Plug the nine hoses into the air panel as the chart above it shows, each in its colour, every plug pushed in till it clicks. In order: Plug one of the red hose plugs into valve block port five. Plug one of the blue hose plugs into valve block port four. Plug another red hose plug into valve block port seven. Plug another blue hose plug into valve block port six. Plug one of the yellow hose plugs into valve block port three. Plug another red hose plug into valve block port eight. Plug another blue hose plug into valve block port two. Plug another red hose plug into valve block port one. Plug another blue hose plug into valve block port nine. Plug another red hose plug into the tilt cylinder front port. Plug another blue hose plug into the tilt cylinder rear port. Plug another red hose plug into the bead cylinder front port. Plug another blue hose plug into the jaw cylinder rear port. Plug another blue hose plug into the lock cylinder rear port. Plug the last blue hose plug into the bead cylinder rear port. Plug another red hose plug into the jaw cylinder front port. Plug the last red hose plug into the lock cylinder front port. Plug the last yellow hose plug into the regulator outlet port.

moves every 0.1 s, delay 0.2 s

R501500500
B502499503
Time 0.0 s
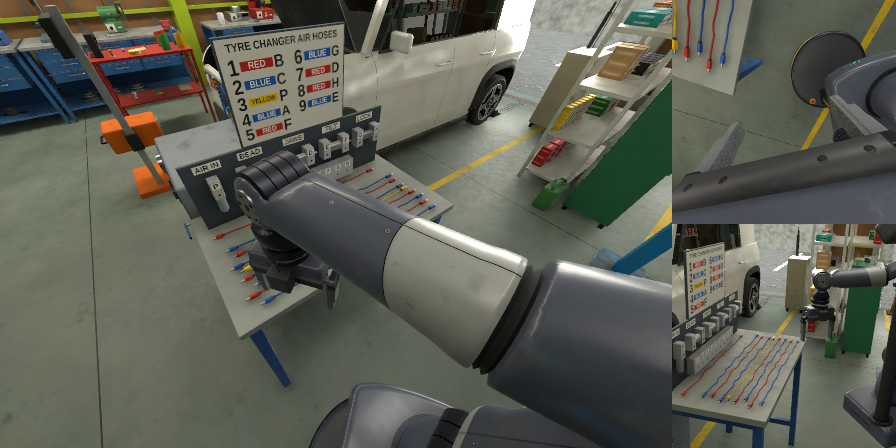C546 R486601302500600500595500470110e547523247

B508497510
B515494520
R502499501 B523491530
B530488540
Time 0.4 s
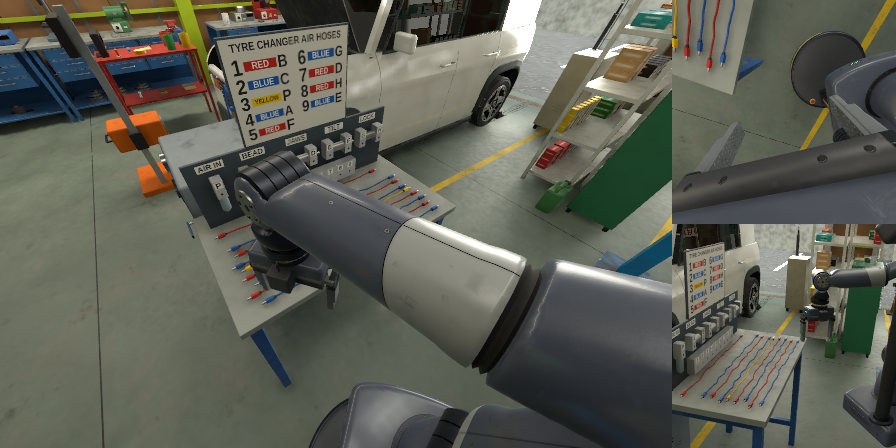C546 R487601303500600500595500470110e547523247

B537486549
B543485556
B548483563
B552482569
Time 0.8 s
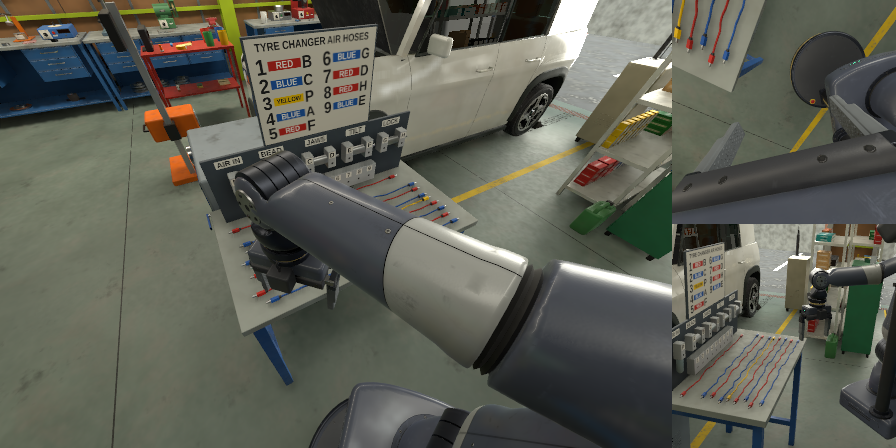C546 R487600303500600500595500470110e546524245

B556480574
B558480577
B561479580
B561480580
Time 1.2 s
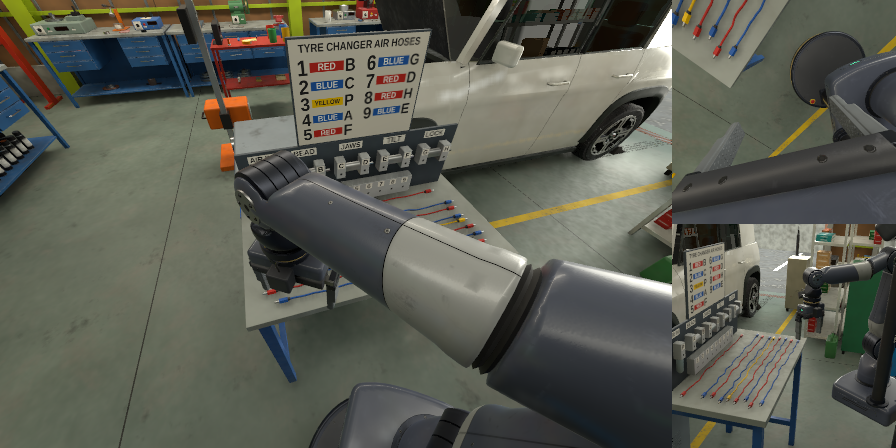C546 R487601303500600500595500470110e546523245

B560480579
B558480576
B555481572
B552482569
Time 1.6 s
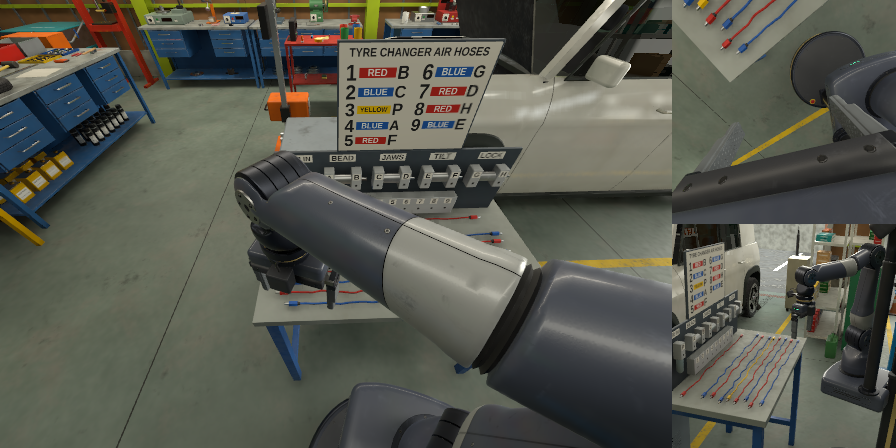C546 R486601302500600500595500470110e545524244

B546483562
B542484556
B536487547
B529489538
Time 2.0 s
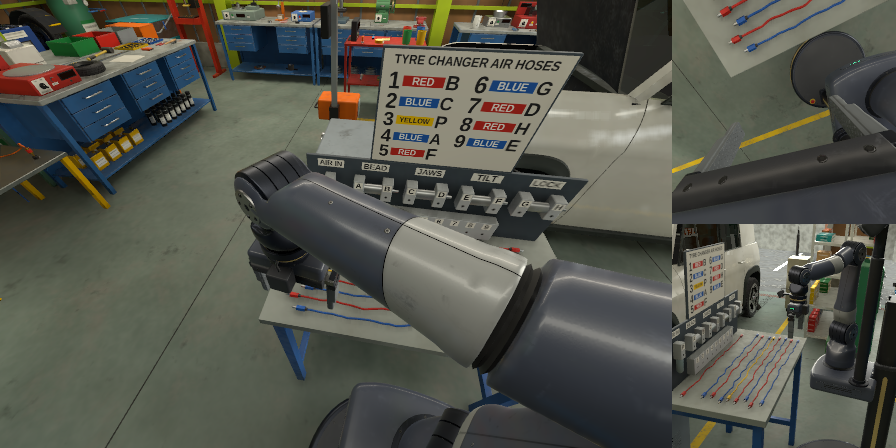C546 R486601302500600500595500470110e547524247

B522492529
B514495519
B506497509
hold
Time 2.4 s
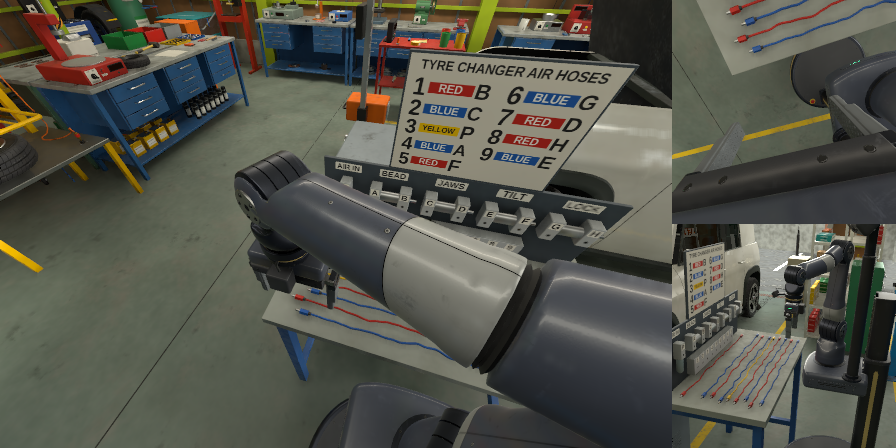C546 R486601302500600500595500470110e547524246

hold
hold
hold
hold
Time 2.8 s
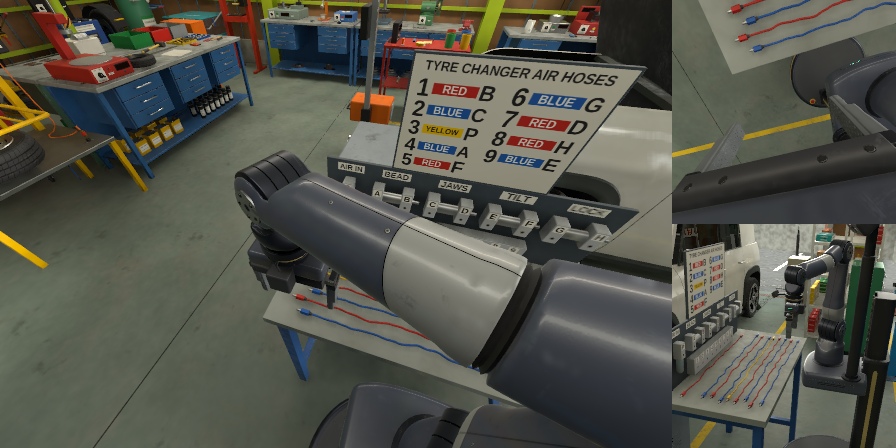C546 R487601302500600500595500470110e547523247

R501502500
R501506500e500507500
R501512500e500514500
R501517499e500519500
R501521499e500520500
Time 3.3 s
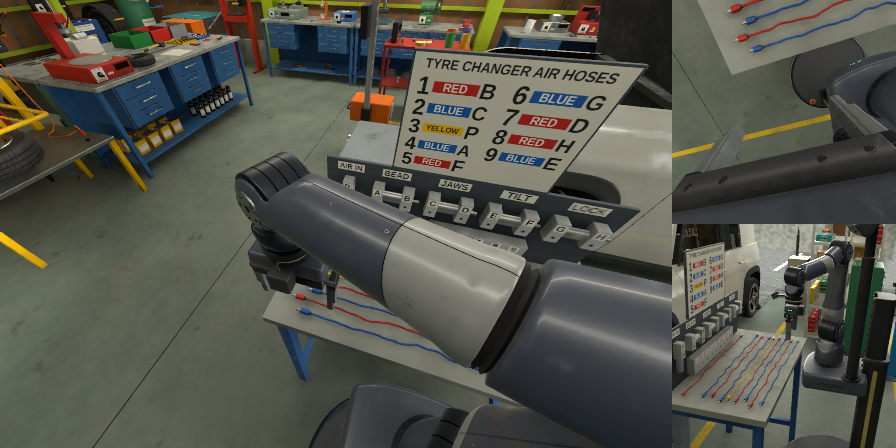C546 R486601303500600500595500470110e547523247

R501525500e499520501
R501524500e499520501
R501522500e500521500
R501520500e500521500
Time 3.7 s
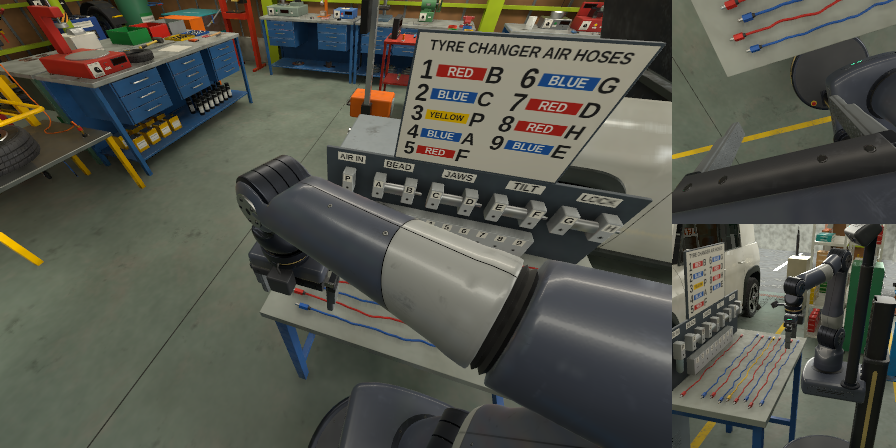C546 R486602302500600500595500470110e547524247

R501520500e500521500
R501520499e500521500
R501520499e500521500
R501519500e500521500
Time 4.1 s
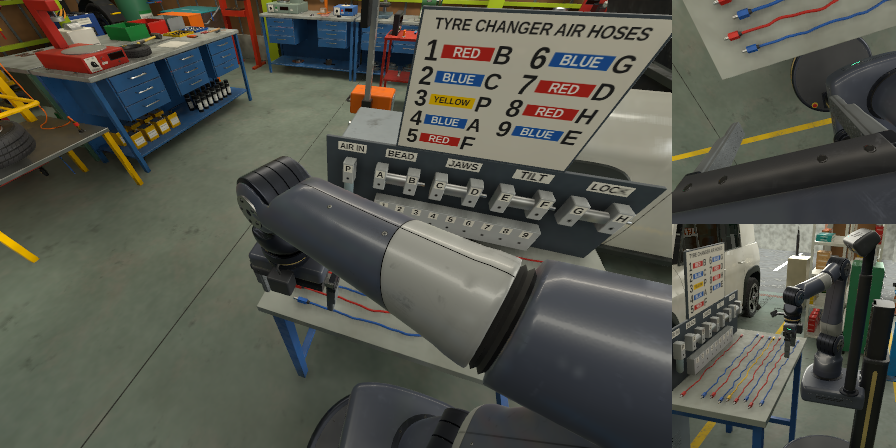C546 R486602303500600500595500470110e547522247

R501519500e500520500
R501521500e500520500
R501521499e500520500
R501519500e500520500
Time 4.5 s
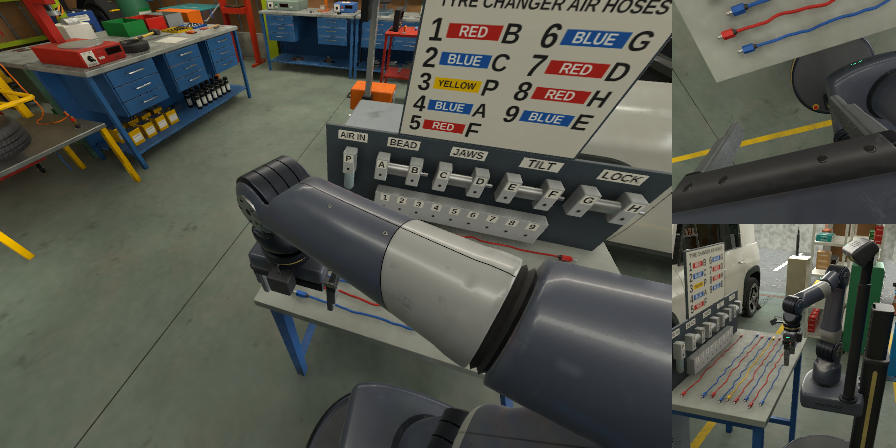C546 R486602302500600500595500470110e547522247

R501518500e500520500
R501518500e500520500
R501520499e500520500
R501520500e500520500
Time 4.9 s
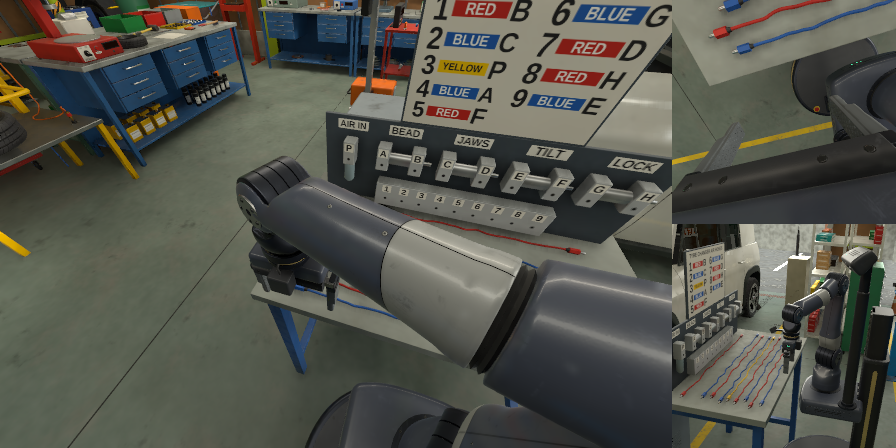C546 R486602303500600500595500470110e547524247

R501518500e500520500
R501514500e501520499
R501509499e501516499
R501504500e501508499
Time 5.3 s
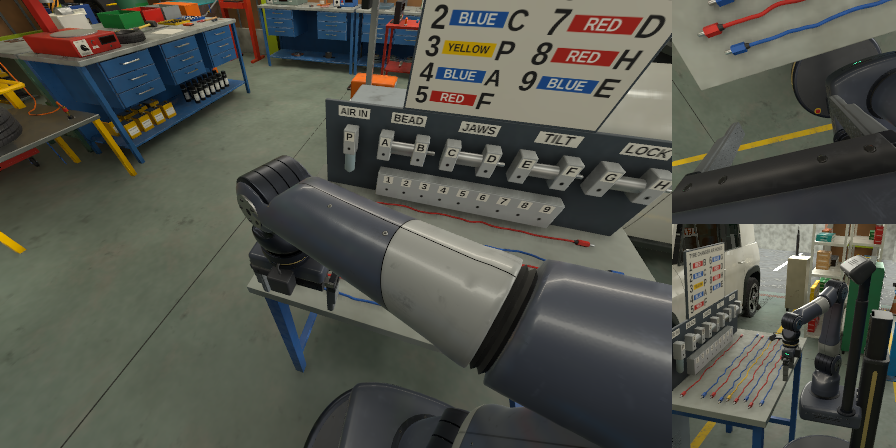C546 R487602303500600500595500470110e547524247

hold
hold
hold
hold
R501501507501500500460
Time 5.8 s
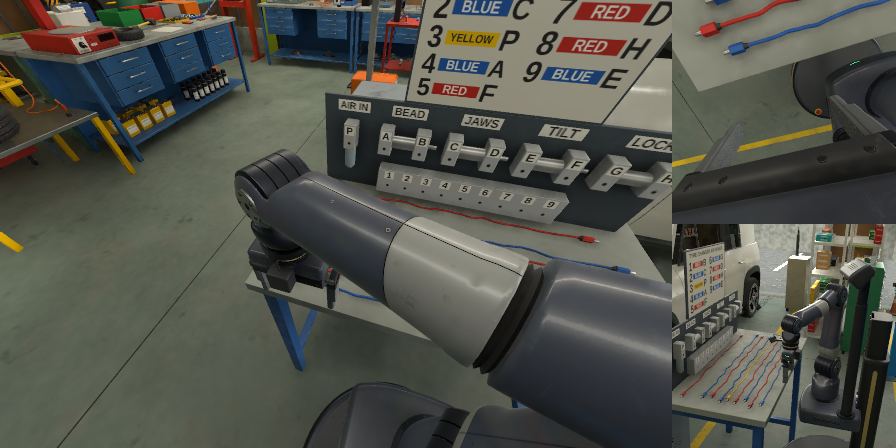C546 R487600303500600500595500470110e547524247

R502502518503500499460
R503503533506500498460
R504505544508500497460
R505505551509500497460
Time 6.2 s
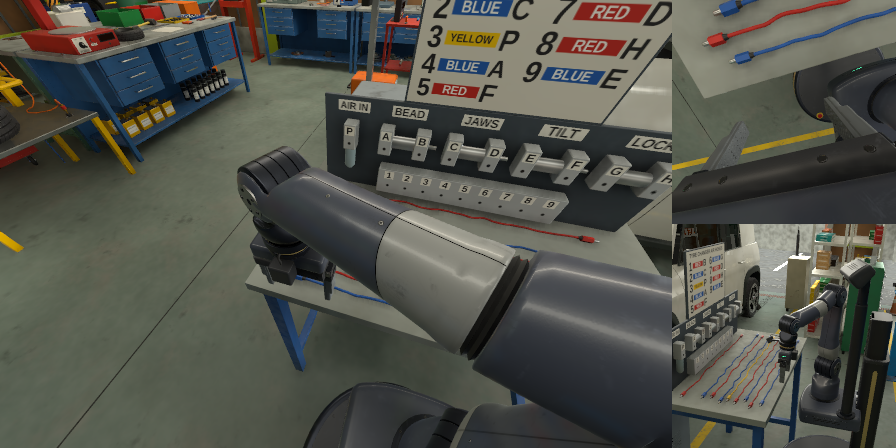C546 R487601308501600503595500470093e546524248

R505506554509500497460
R505506555510501498460
R505506555510501498460
R505505553510500497460
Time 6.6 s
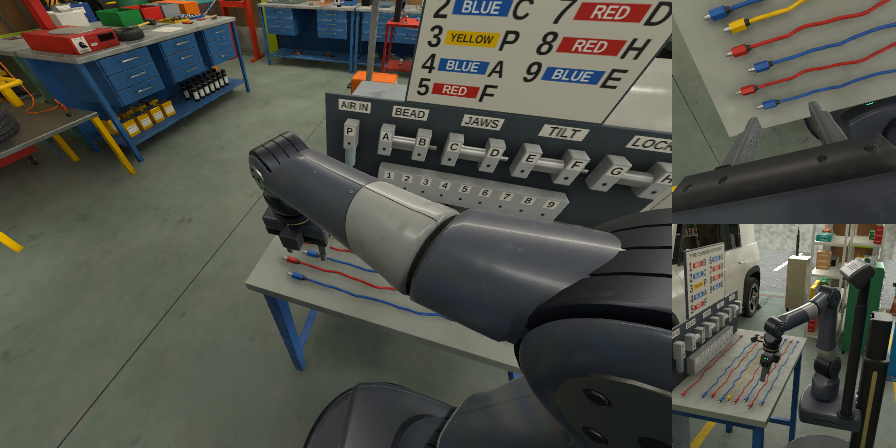C546 R488603327505599514595500470062e539525257

R505505555510500497460
R505505554510500497465
R505505554510500497500
R505505554510500497500
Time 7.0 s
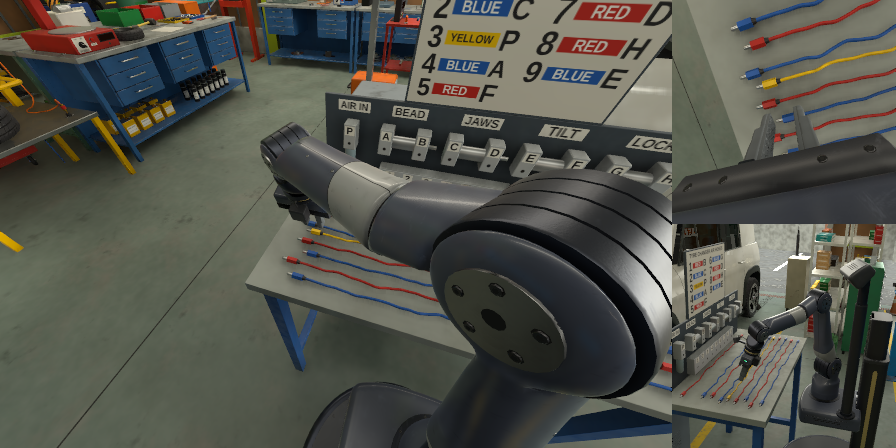C546 R490606351509596527595500469026e532528269

R505505554510500497500
R505505554510500497500
R505505553510500497500
R505508551509500497500
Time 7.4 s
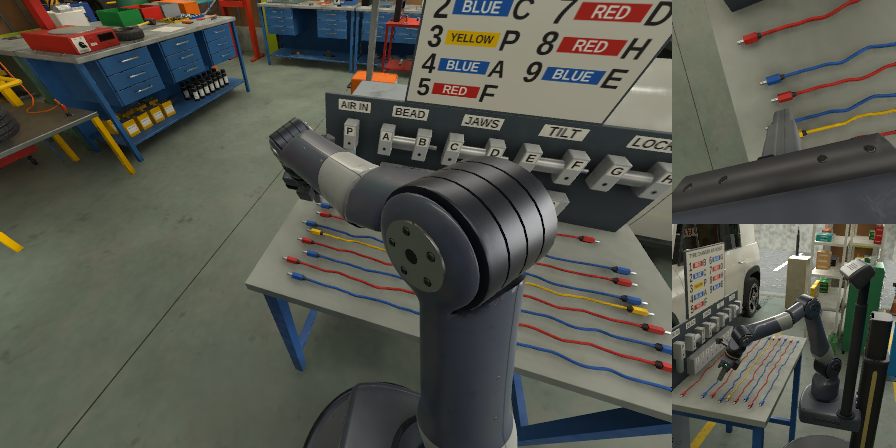C546 R492608378514590541595500469000e527533281

R505510547508500498500
R506513542506500499500
R507515539505500499500
R506518535
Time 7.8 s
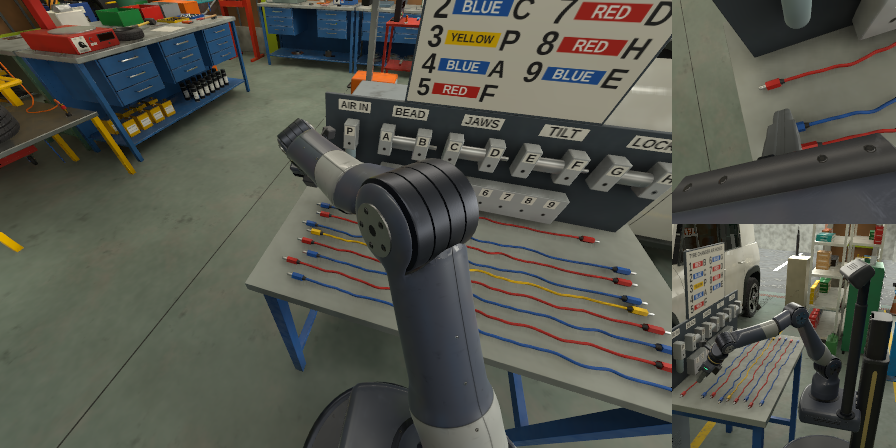C546 R494613399517584551595500469000e522542295

R506518530502500500500
R505514521
R504508512
R502503505
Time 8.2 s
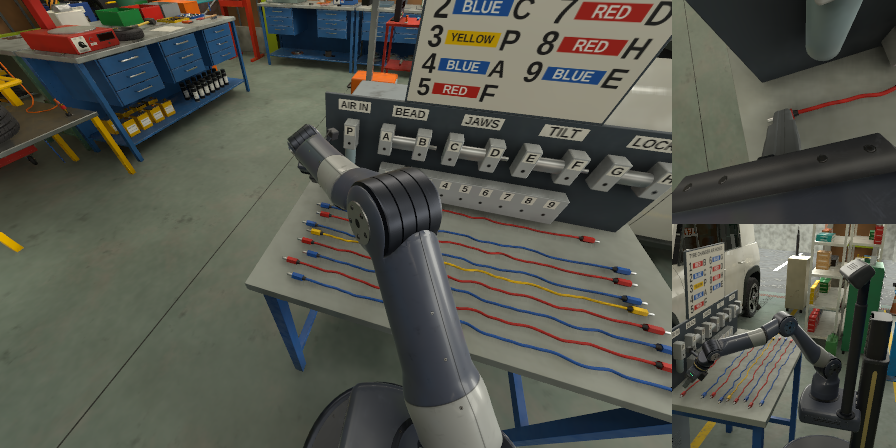C546 R497620414518582554595500469000e520552306

hold
hold
hold
R500499499
hold
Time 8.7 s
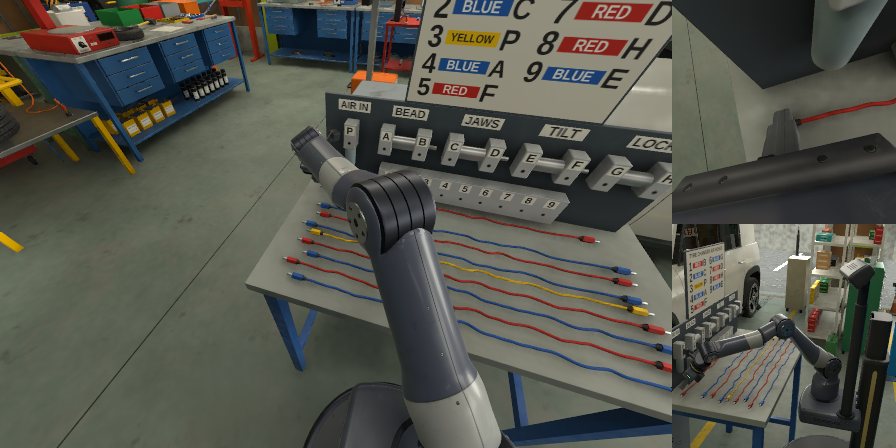C546 R497622416517582554595500469000e520555309

R500498498
hold
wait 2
R502504504
R503510509500499500500
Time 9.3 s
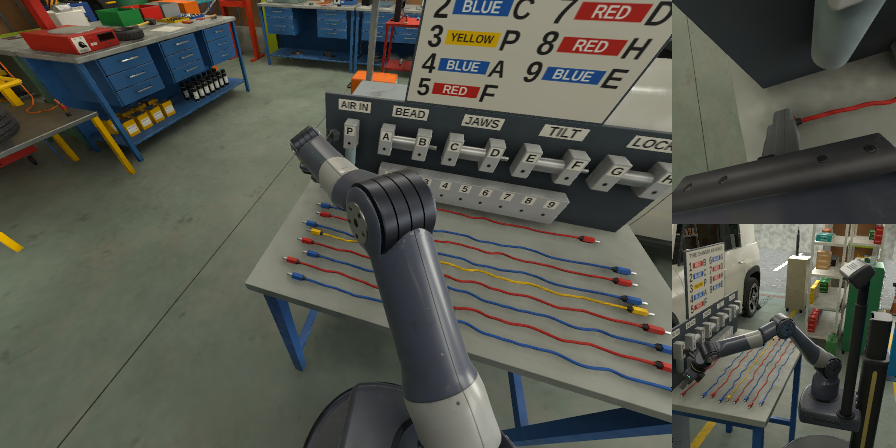C546 R497622416517582555595500469000e520555309

R503516508
R502517502
R497511488
R492503476
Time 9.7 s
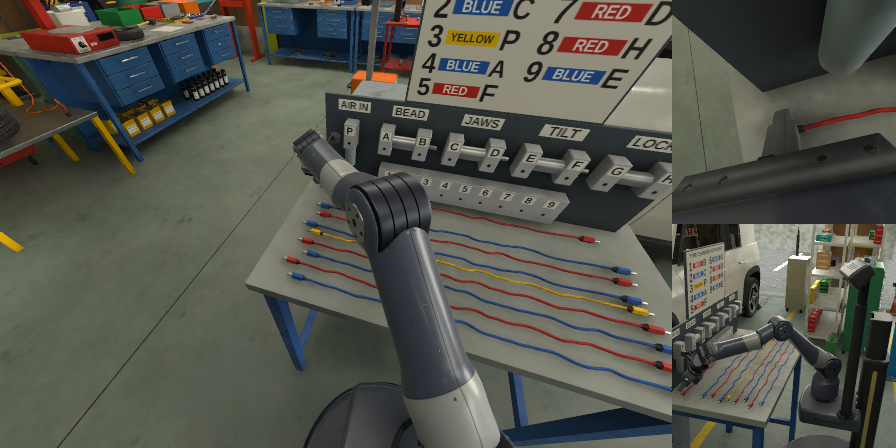C546 R498625419517582555595500470000e520558311

R490499469
R491498468
R494492476
R496485485
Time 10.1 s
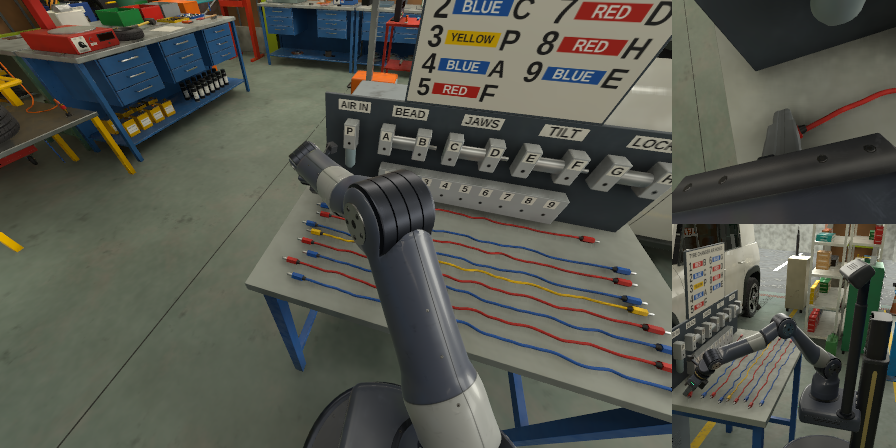C546 R495629411517582555595500470000e519553306

R499483494
R500485500
R501491501
hold
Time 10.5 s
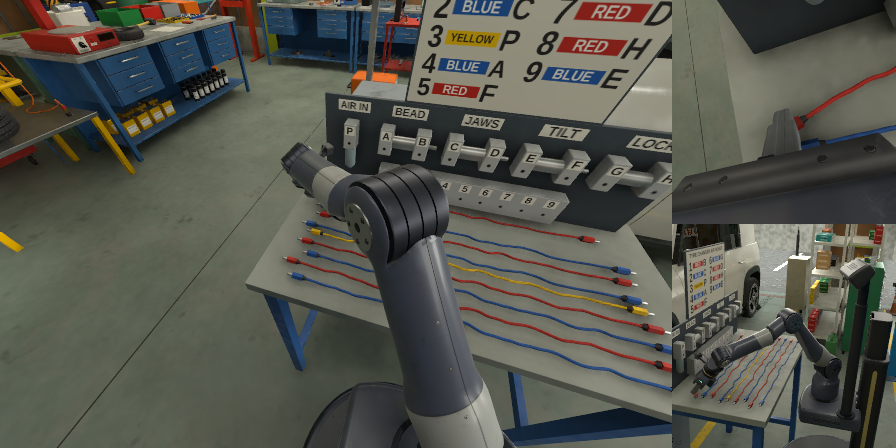C546 R493624404517582555595500470000e519548301

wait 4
R501499499
hold
hold
R501499499500497500500
R501499499500493500532
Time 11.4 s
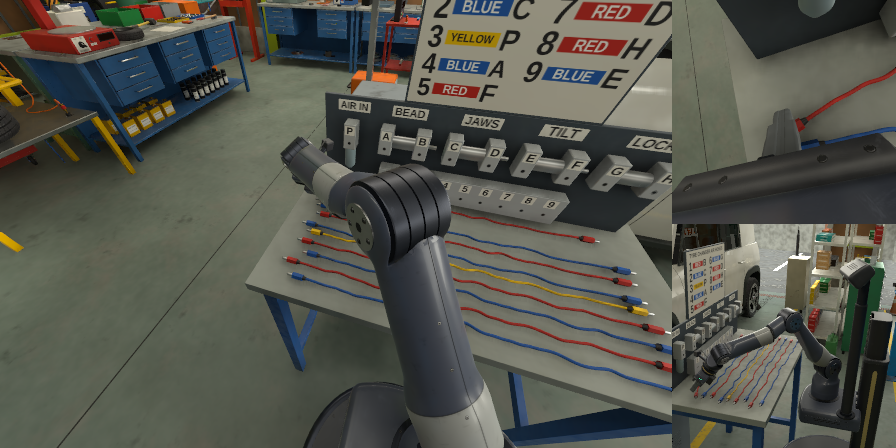C546 R493622404517582555595500470000e520548301

R501499498500489500500
R501499498500485500500
R500499498500482500500
R500499497500481500500
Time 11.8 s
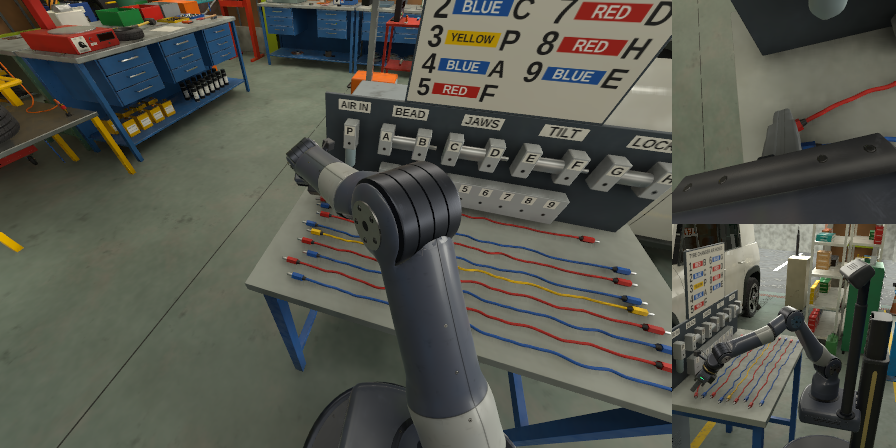C546 R493622404512582556598500480000e521546300

R500499497500481500500
R500499497500481501500
R500499497500481501500
R500499497500481500500
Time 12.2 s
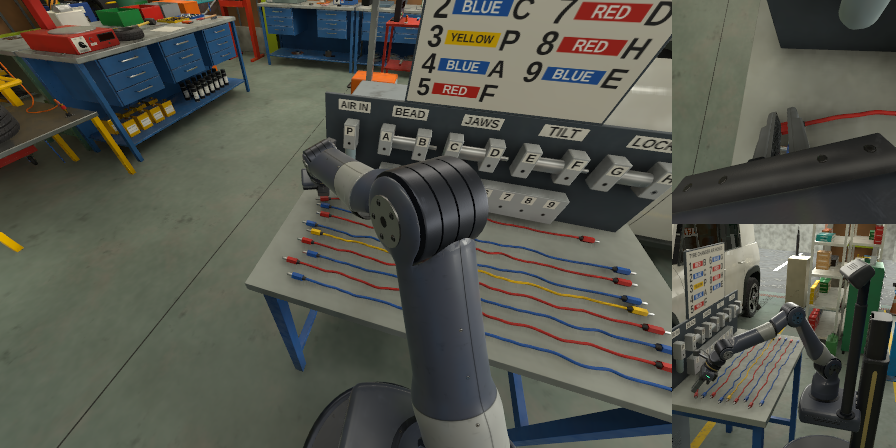C546 R493622403494582557599500511016e526543297

R499499497500481500500
R499499497500480500500
R500499497500480500500
R500499497500481500500
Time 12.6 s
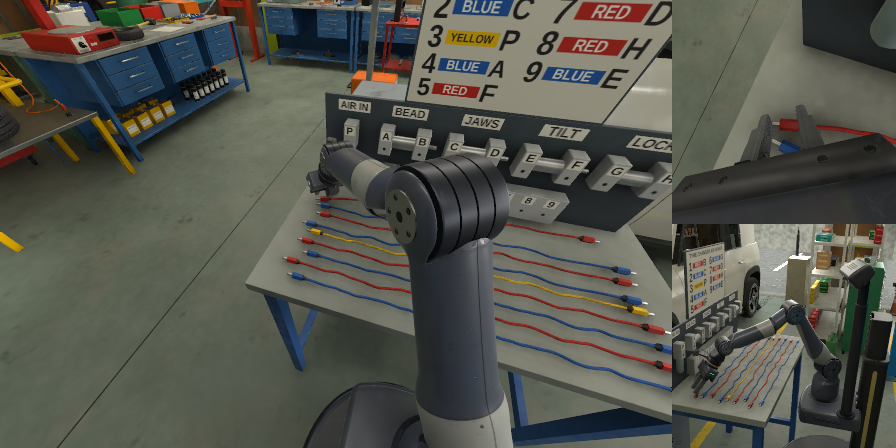C546 R492622402480582554594500535032e530541297

R500499497500481500500
R500499496500481500500
R501499496500481500500
R500499497500481501500
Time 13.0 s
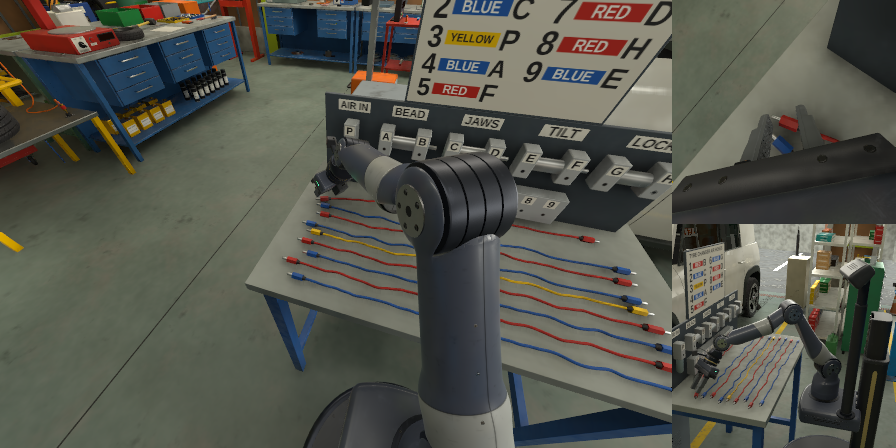C546 R492622401464582545578500563032e533542299

R501499497500481501500
R500499497500481500500
R501499497500481500500
R500499496500481500500
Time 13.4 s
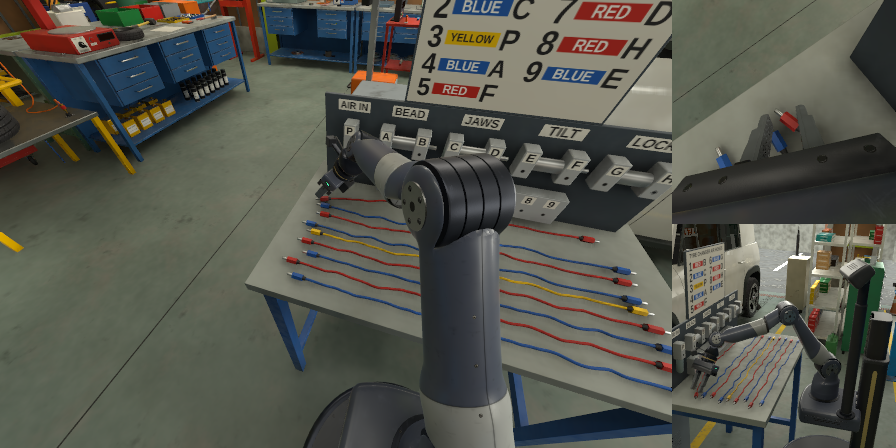C546 R492622400453582533557500582032e536544303

R501499496500482500500
R501499497500485500500
R501499498500489500500
R500499498500493500500
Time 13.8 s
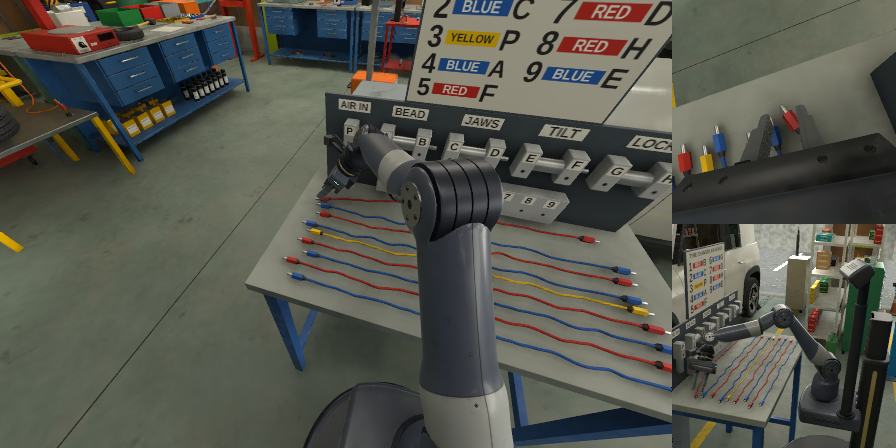C546 R492622399446582519533500594032e537549308

hold
hold
R502501502501500501497
R504504505501499501500
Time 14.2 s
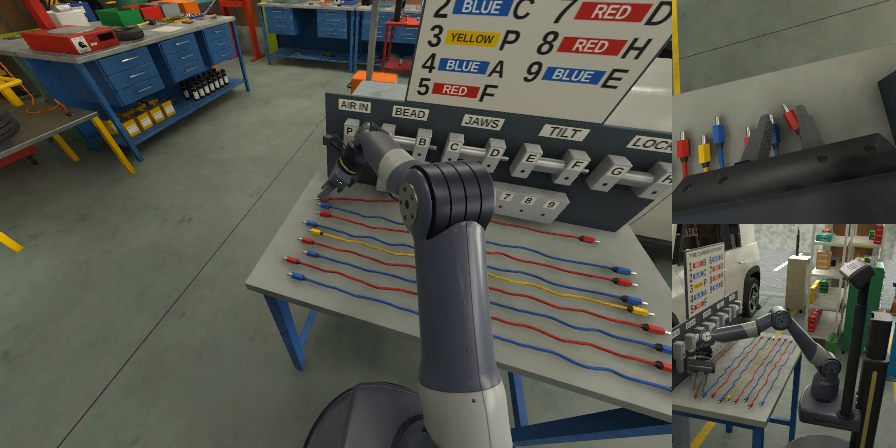C546 R492622399445582514524500597032e537551311

R504509505500499500500
R503512503
R502511501
R501508499
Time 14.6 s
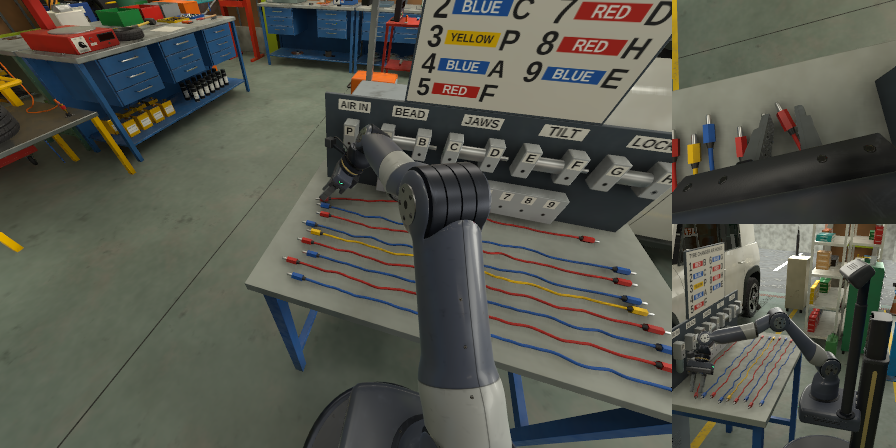C546 R493625401444582513523500597029e538553313

hold
hold
R501499499500500500471
hold
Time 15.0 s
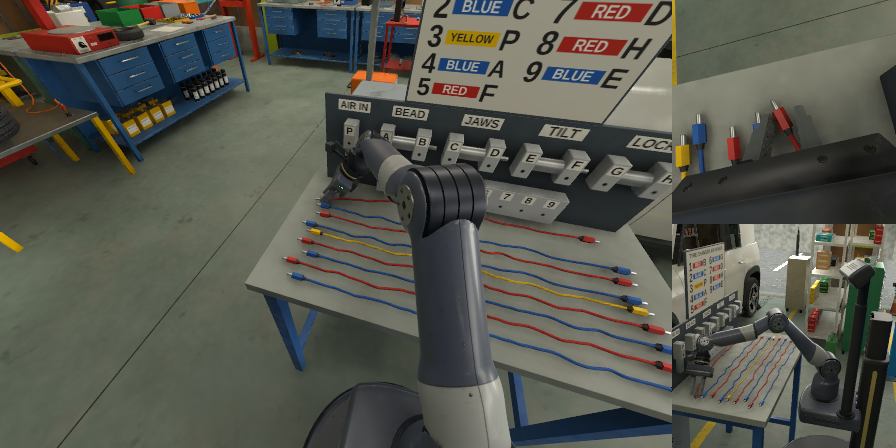C546 R493628401444582513523500597029e538555314

hold
hold
hold
hold
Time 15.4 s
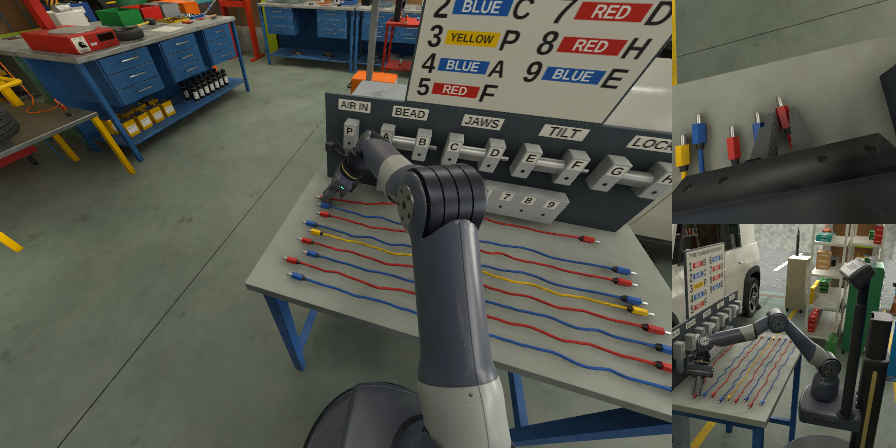C546 R493629401444582513523500597016e538555314

hold
R500496497
R499493496
R500494497
hold
R501498499
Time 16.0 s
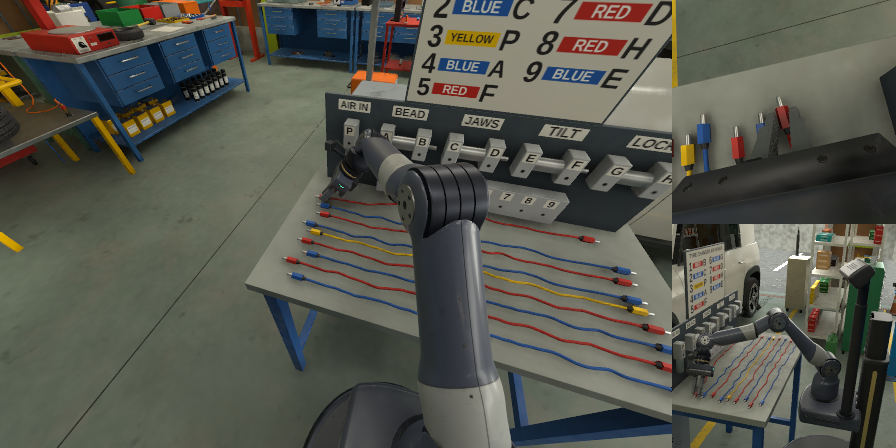C546 R493627400444582513523500597015e538554313

hold
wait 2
R500491497
R500482496500501500500
R502470493500504500500
